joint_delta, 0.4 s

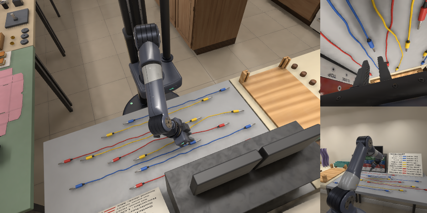R joints 13 44 68 36 77 -111, 586 7 84, 3 57 -82, -100 6 0, 21. Torso joints 387. Base. Camera 927 -212 886, -56 16 -82, 36 93 -6

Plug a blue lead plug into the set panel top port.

R489543513506460460500
